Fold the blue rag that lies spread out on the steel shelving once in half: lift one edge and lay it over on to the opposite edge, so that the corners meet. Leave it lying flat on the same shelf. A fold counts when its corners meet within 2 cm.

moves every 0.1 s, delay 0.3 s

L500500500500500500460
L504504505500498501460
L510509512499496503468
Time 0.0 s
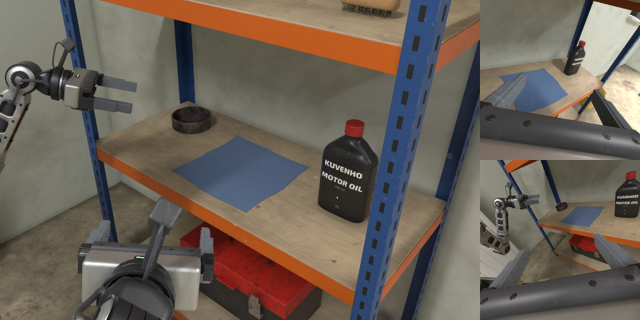C532 R474597356494528596599512503110e434632276 L444603473596524510511496401110e355647444

L517515519498494504500
L521519524498492505500
L524523529497490507500
L527526534497489508500
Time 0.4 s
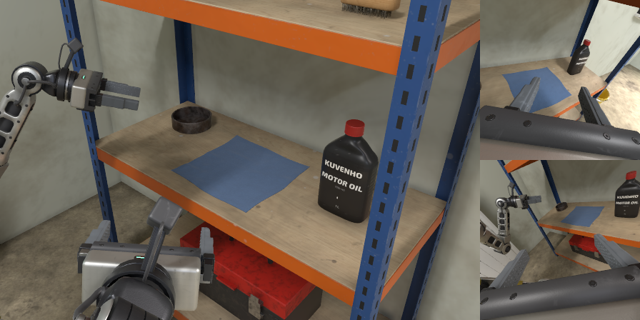C532 R474597356494528596599512503110e434632276 L447606477595527513515496401063e356647445

L529529537497488508500
L530530537497487508500
L530531537496487508500
L530532537496487509500
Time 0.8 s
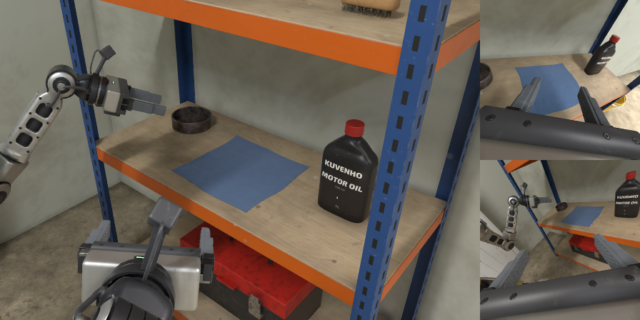C532 R474597356494528596599512503110e434632276 L458616490589537525530494405063e362646450

L529533537497487509500
L528534536497486509500
L527535535497486508500
L527535534497487508500e534487510
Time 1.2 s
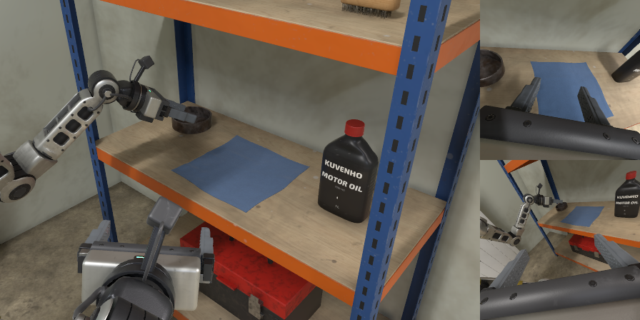C532 R474597356494528596599512503110e434632276 L471630505578550538547494412063e375644456

L526535532497489508500e526480518
L524533529497491506500e519475523
L519529526498493504500e517475520
L516525522499495503500e518478514
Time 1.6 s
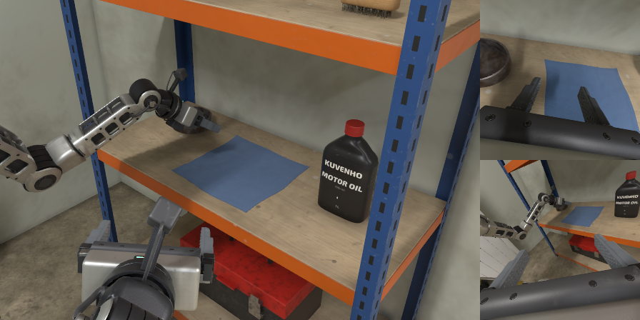C532 R474597356494528596599512502110e434632276 L483645520562561549564497423063e389640460

L513520517499496502500e517482509
L511517513499496502500e516485506
L507510509e511490504
hold
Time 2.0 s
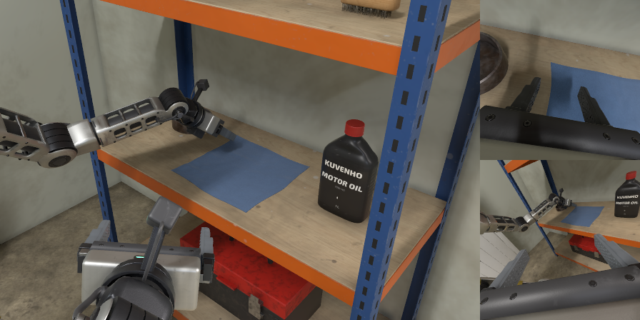C532 R474597356494528596599512503110e434632276 L492657531553566553571500429063e397630468

hold
hold
L500501500500500500460
L501502500
L502503501
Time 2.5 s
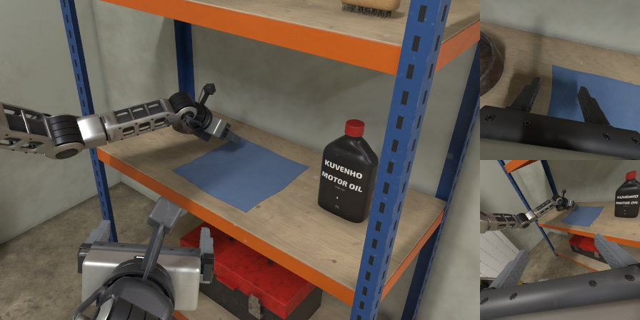C532 R474597356494528596599512503110e434632277 L494660534551567554573500431063e402626470

L503504501499500500500e503495502
L503504501e502494503
L502504501e502495503
L503504501e503496502
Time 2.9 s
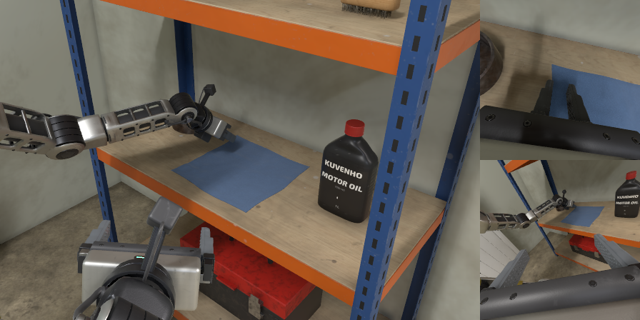C532 R474597356494528596599512503110e434632277 L494661534551567554573500431023e403626469

L503504501e504496501
L503504501e504496501
L502505501e503497501
L501505501e501497502
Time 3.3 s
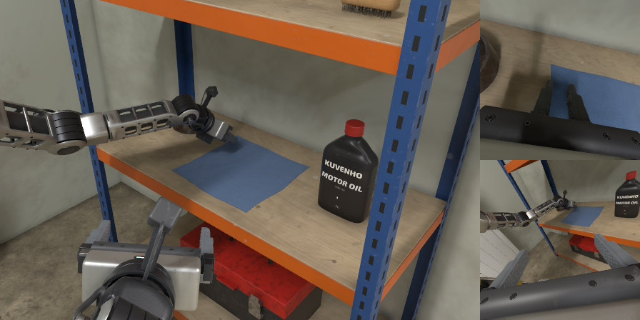C532 R474597356494528596599512503110e434632276 L495663534551567554573500432023e404623471

L500505500e500497502
L499505500e500498502
L499507500e501499502
L500501500
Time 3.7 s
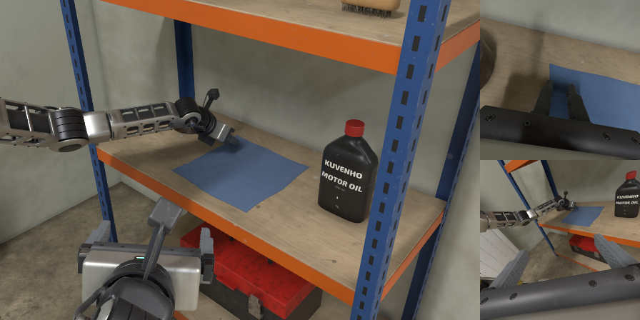C532 R474597356494528596599512503110e434632276 L496665535551567554573500432023e405622471

hold
hold
hold
hold
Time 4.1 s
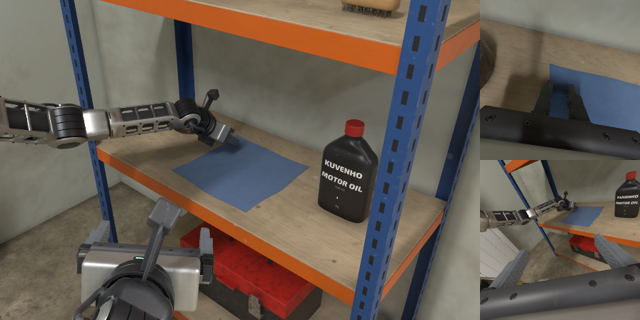C532 R474597356494528596599512503110e434632276 L496665535551567554573500431023e404621472

hold
L500502500
L499504500
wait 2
L500504500499499501494
hold
L500504499500500500494
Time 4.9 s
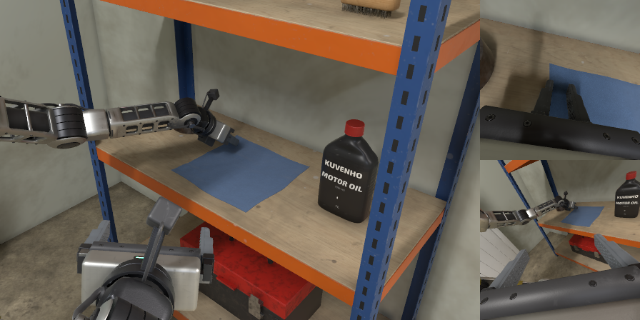C532 R474597356494528596599512503110e434632276 L496665535551567554573500431023e404621472

hold
L499504499499500501496
L500504499499500501500
L500504499499500501497
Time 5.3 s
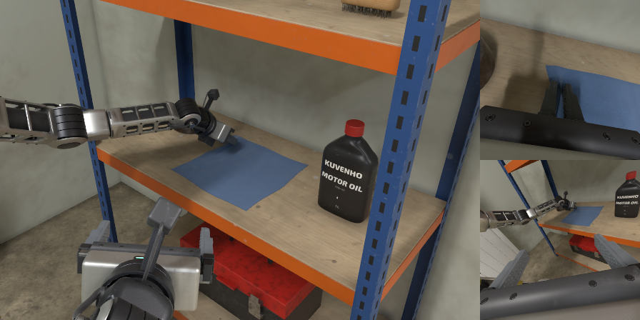C532 R474597356494528596599512503110e434632276 L496665535551566555573500432011e405621472

hold
hold
hold
hold
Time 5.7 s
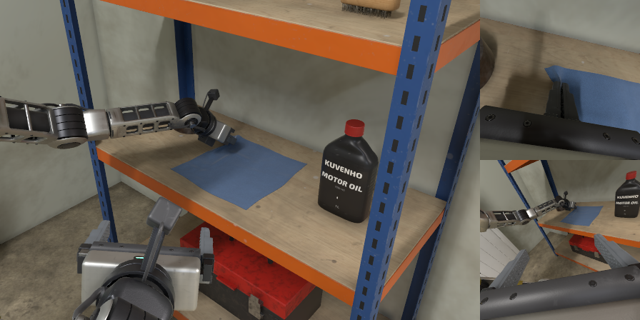C532 R474597356494528596599512503110e434632276 L496665535551567554573500432002e405621472

hold
L500496499500500500500
L501487498500501500500
L504477497501501499500
L506472495501502499500
L510471492501502499500
L515469488502502498500
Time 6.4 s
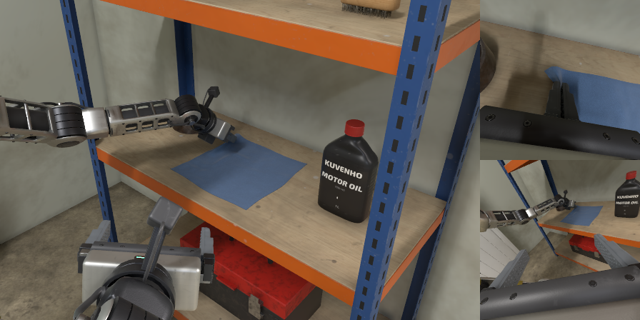C532 R474597356494528596599512503110e434632276 L497661534551567554573500431002e404620473

L521473482502502498500
L526479477501502498500e516494496
L528488475501502499500e517490496
L527495476501502499500e517491495
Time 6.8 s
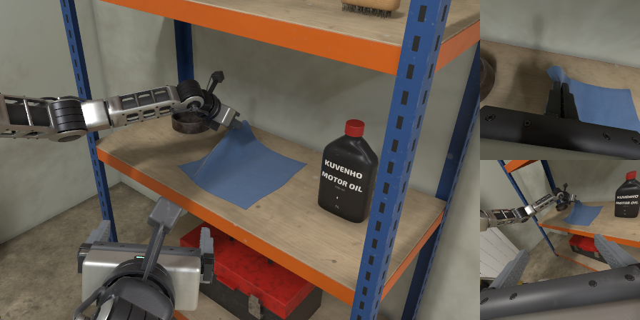C532 R474597356494528596599512503110e434632276 L501650531554565554571500430002e404618474

L524501478501502499500e515494494
L521504481501502498500e513496494
L517505485501502498500e511496495
L514506487e510496496
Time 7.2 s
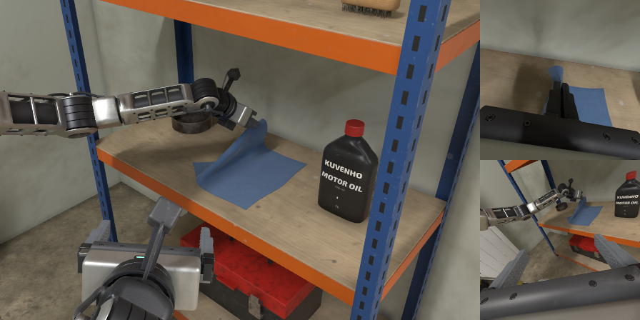C532 R474597356494528596599512503110e434632276 L513644520557563553569500427002e411615472

R500500500 L508504493e506497498
hold
hold
hold
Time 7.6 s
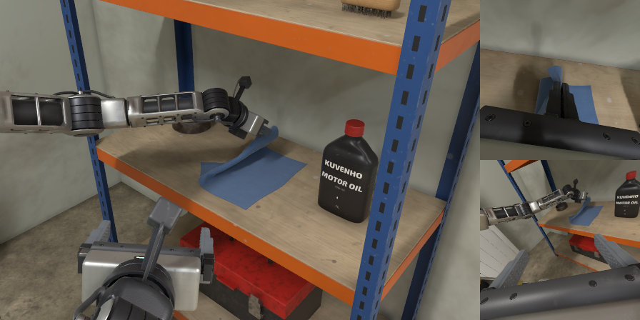C532 R474597356494528596599512503110e434632276 L520646514559561553567500426002e417613470

hold
hold
L507506496501501500500
L515512491502502499500e513498491
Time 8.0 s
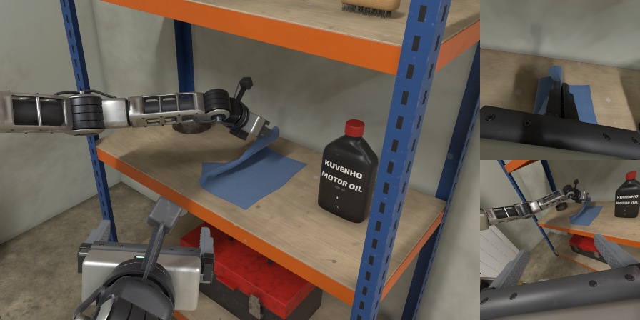C532 R474596356494528596599512503110e434632276 L520646513559561553567499426002e417612470

L520517487502502498500e517495489
L519518487502502498500e517496487
L515520488502503498500e514499488
L510519491e511500490
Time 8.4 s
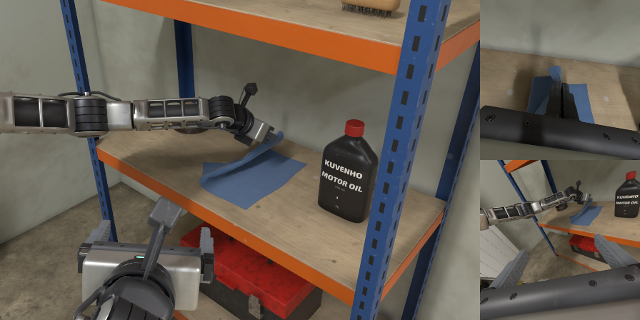C532 R474596356494528596599512503110e434632276 L524650511560559553566500425002e420612468

L506517495501502499500e508501492
L503514497501502499500e505502494
L501508498e502501497
Le501501499
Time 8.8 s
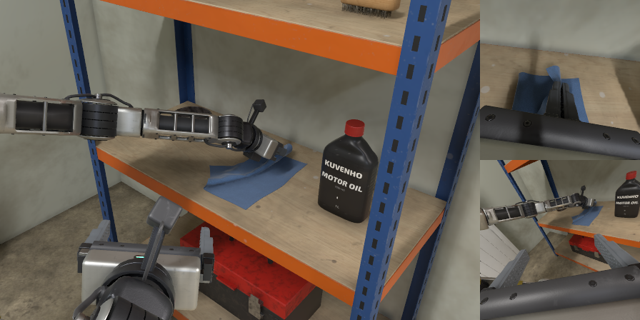C532 R474597356494528596599512503110e434632276 L530658506563557553564500423002e426611463

hold
L500500500
hold
L500500500500500500540
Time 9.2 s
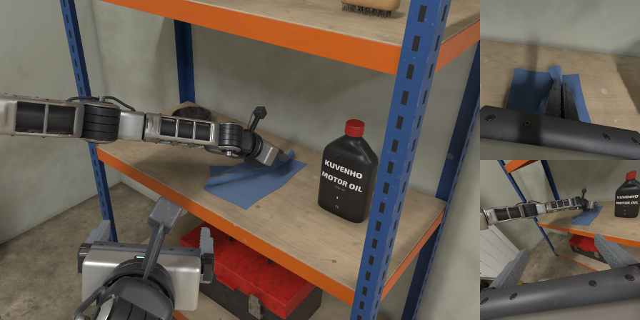C532 R474597356494528596599512503110e434632276 L531661506565556552562501422002e427612461

L500500500500500500540
L500500500500500500540
L500500500500500500526
hold
hold
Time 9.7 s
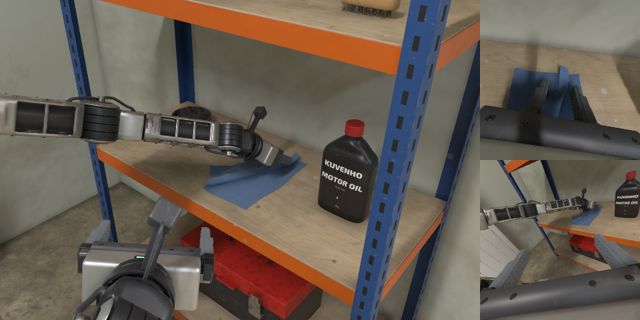C532 R474597356494528596599512503110e434632276 L531661506565556552562501422042e427612461

L500497500
L498488498
L494479496499500500500
L486474497498501502500
L476476499497503504500
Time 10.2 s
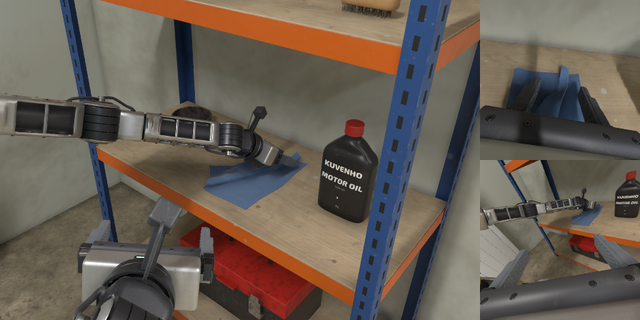C532 R474597356494528596599512503110e434632276 L531661506565556552562501422063e427612461

L463483502496505505500
L454492505495506506500
L449500507496506506500
L449507506497506505500
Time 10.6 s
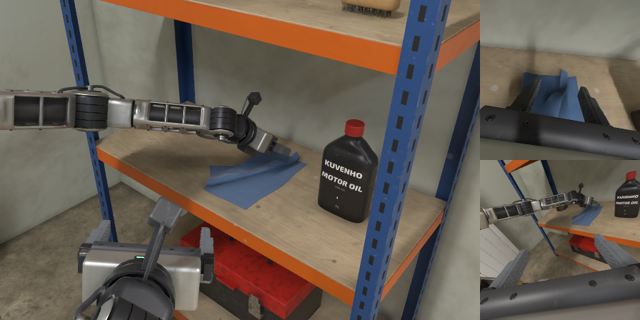C532 R474597356494528596599512503110e434632276 L525651504564559549561500421063e418609470

L453512504497506503500
L459515502498506502500
L466516501499505501500
L472516500499504501500
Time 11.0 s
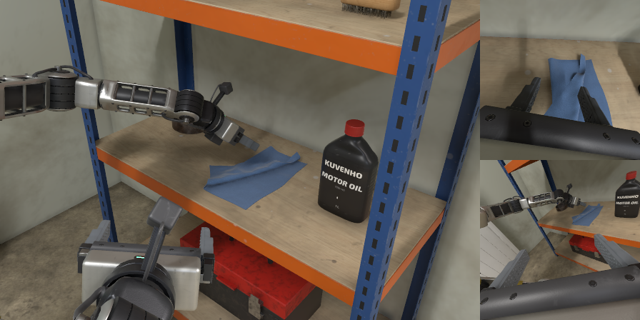C532 R474597356494528596599512503110e434632276 L504650507563566541554501416063e398602483

L478513500500504501500
L484510500500503501500
L492505499
hold
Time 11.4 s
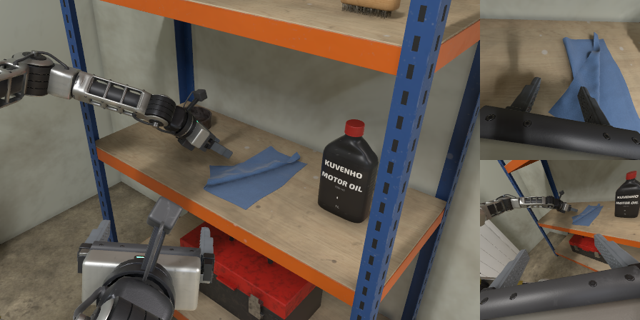C532 R474597356494528596599512503110e434632276 L489656507565568535548500412063e385595487

hold
L500500501500500500460
L500502500500498500460
L499504499500495500465
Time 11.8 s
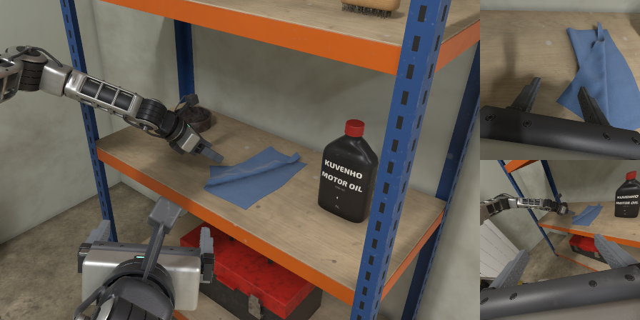C532 R474597356494528596599512503110e434632277 L485659507565568533545500411063e383593488

L499504497500493500500
L499504498500493500500
L499504498500493500500
L499504498500493500500
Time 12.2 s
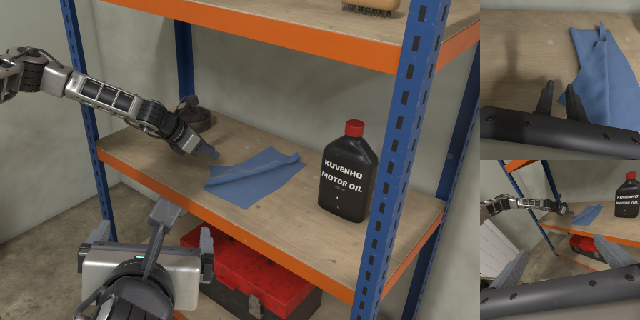C532 R474597356494528596599512503110e434632276 L485659507564568535547500412020e383594488

L499504498500494500500
L498504498500494500500
L498504498500493500500
L499505497500493500500
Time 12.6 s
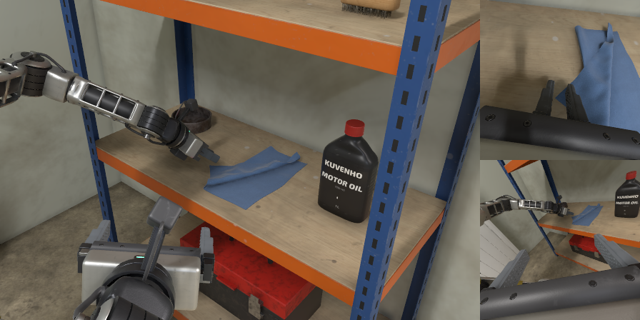C532 R474597356494528596599512503110e434632276 L484661506560568542557500418020e385596487

L499505498500495500500
L499505500
L500505500e503499500
L500505500
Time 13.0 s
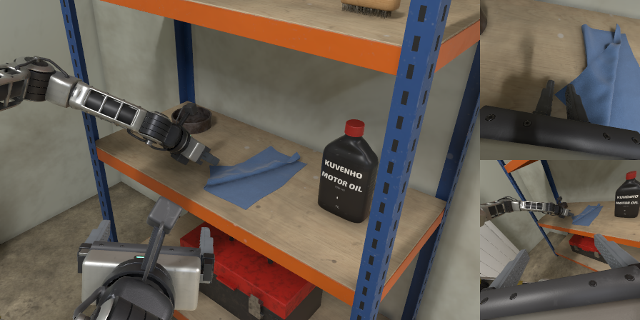C532 R474597356494528596599512503110e434632276 L484663505556568547565500424020e386599486

L500504501
L500505500
L500500500500500500500
hold
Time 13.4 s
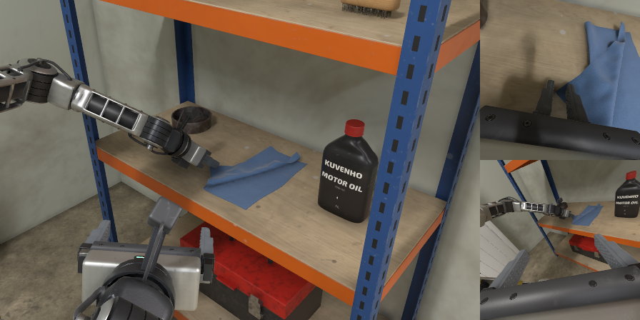C532 R474597356494528596599512503110e434632276 L484665505555568548566500425020e387599486

hold
hold
L500501500
hold
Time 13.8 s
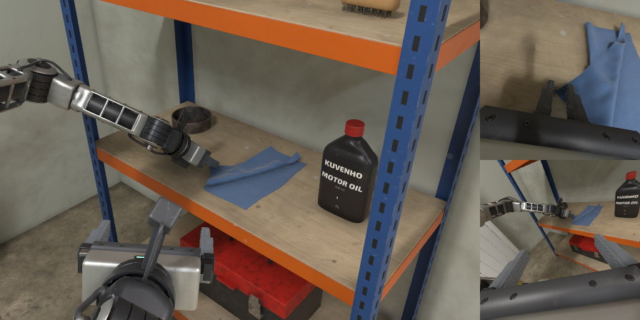C532 R474597356494528596599512503110e434632276 L484665505555568548566500425020e387599486

hold
L500502500
L500504500
L500505500
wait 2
L499505500500500501494
hold
L499505500499500502495
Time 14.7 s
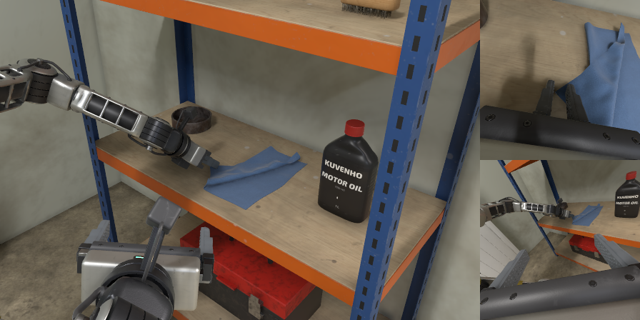C532 R474596356494528596599512503110e434632276 L484665505556567549566499425020e387600486

hold
L499505500500500501497
hold
L499505500500500501497
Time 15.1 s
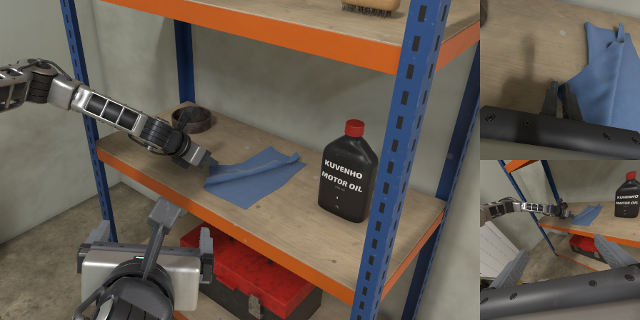C532 R474597356494528596599512503110e434632276 L484665505555568548566499425009e387600486

hold
L499505500
hold
hold
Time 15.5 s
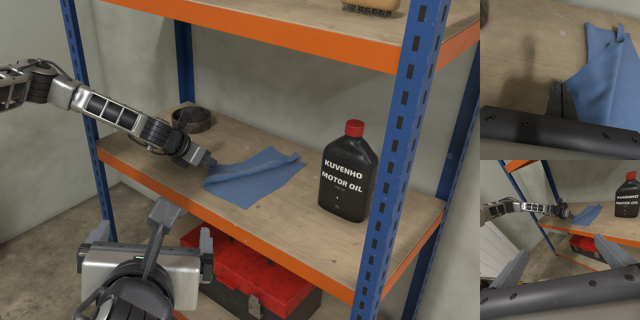C532 R474596356494528596599512503110e434632276 L484665505555567549566500425001e387600486

hold
L500497498499502501500
L501488496499505502500
L504477494499508502500
L506471491499509502500
L508470485501509503500
L511470479504510504500
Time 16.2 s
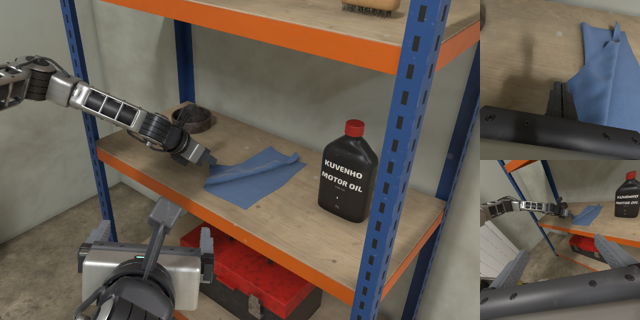C532 R474597356494528596599512503110e434632276 L484663504556569546563500423000e387598486

L515474472506511504500
L517478467507511505500
L518484463507511505500
L519489462507511504500
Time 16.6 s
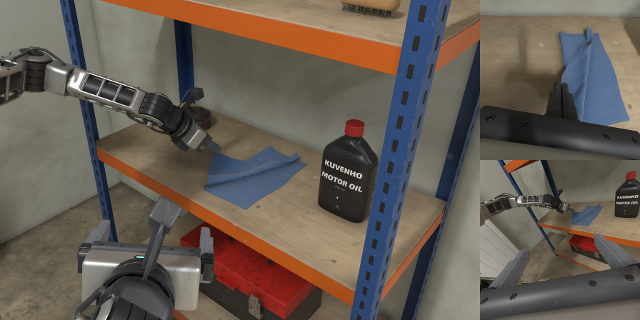C532 R474596356494528596599512503110e434632276 L487650498559570540552504415000e386594487

L520496461507511504500
L519502461507511504500
L518510462508511503500e526513488
L517517465508511503500
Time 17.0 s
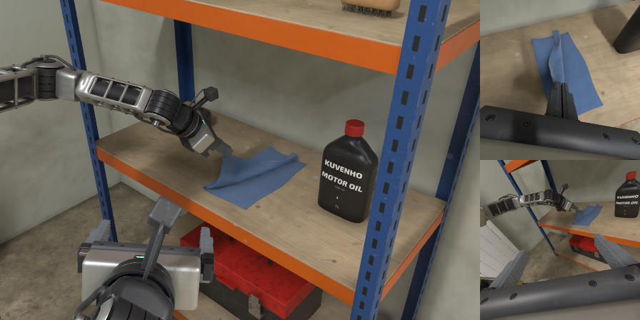C532 R474596356494528596599512503110e434632276 L496643481561570537535518408000e393598485

L514522472508511503500
L510526478507510502500
L506526485506509501500
L503524490506508501500
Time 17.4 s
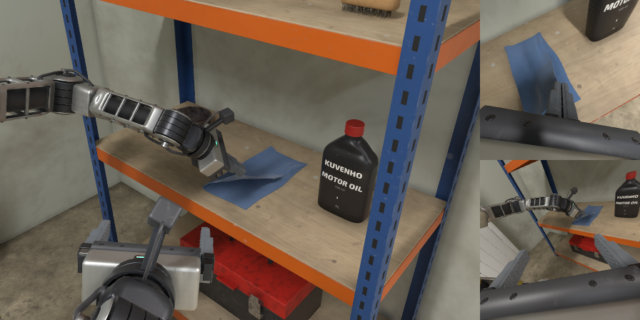C532 R474597356494528596599512503110e434632276 L503648465563569535518530406000e404604480

L502519494505506501500
L501515496503504501500
L500508499
L500503500500501500500
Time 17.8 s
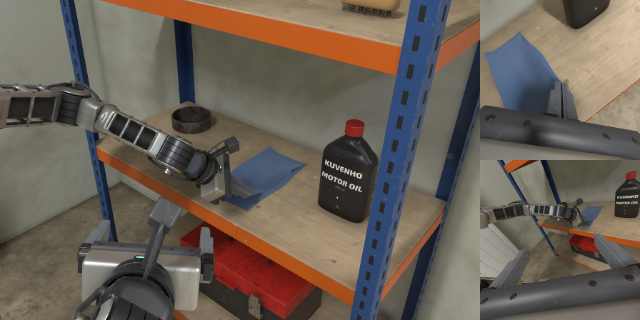C532 R474597356494528596599512503110e434632276 L506658459566567533506540408000e407609477

L500500500
hold
hold
hold
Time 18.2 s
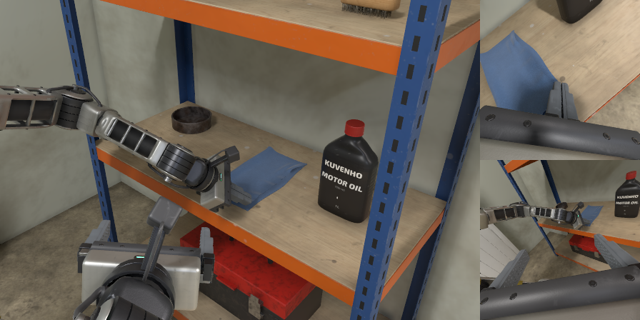C532 R474597356494528596599512503110e434632276 L506661459567567532503541409000e408611476

L500500500500500500540
L500500500500500500540
L500500500500500500531
hold
L500498499
L499493497497499498500
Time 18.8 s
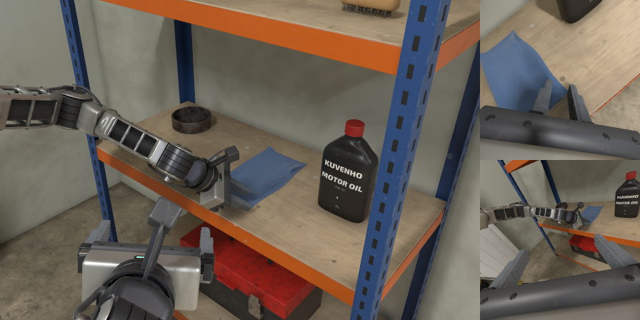C532 R474597356494528596599512503110e434632276 L506661459566567532503541409040e408611476

L498487494494499497500
L496483492491498496500
L495480492490496495500
L494477492491494494500
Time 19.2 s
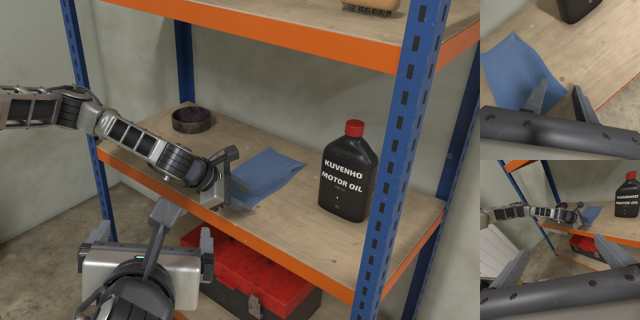C532 R474597356494528596599512503110e434632276 L506660458567567532503541409042e407610476

L493475493492491493500
L491475494491490492500
L490476495491490491500
L490478496492490492500
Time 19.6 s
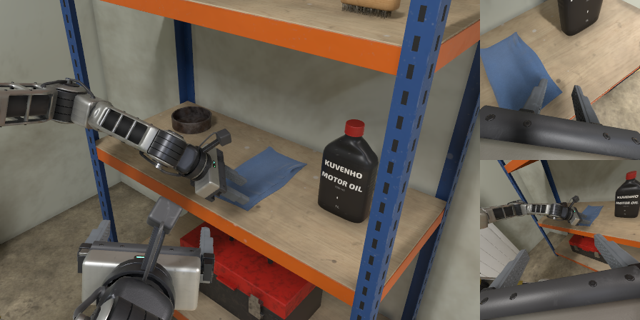C532 R474597356494528596599512503110e434632276 L504651455570566527511527404042e404608479

L491482497493491493500
L492484498494492494500
L493487498495494496500
L495490499496495496500
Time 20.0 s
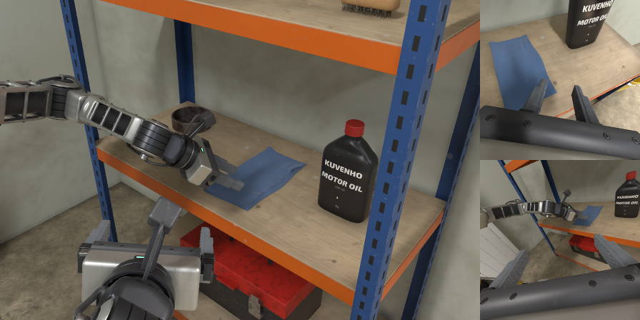C532 R474597356494528596599512503110e434632276 L500642452574561529526514404042e402607480

L496493499497497497500
Le500496501
hold
L500500501500499500500
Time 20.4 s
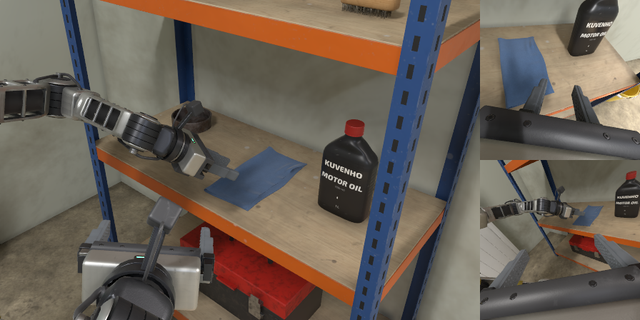C532 R474597356494528596599512503110e434632276 L496635452575558532537502407042e400606481

hold
hold
hold
hold
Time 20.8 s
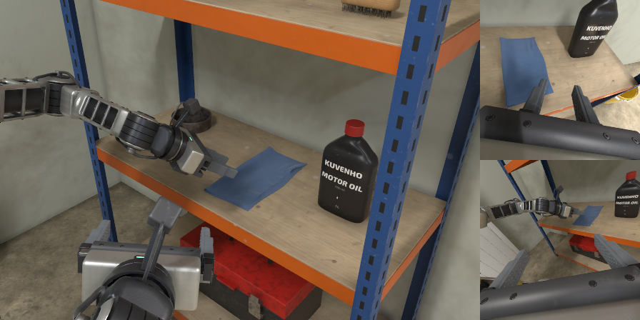C532 R474597356494528596599512503110e434632276 L496634451576557532539501408042e400606481

hold
hold
hold
hold
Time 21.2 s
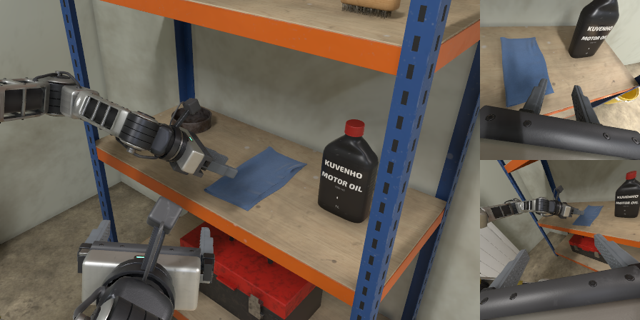C532 R474597356494528596599512503110e434632276 L496634452575557532539500408042e400606481

hold
hold
hold
hold
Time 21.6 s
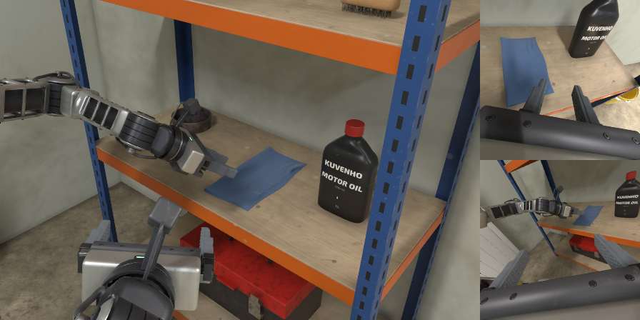C532 R474597356494528596599512503110e434632276 L496634452575557532539500408042e400606481

done
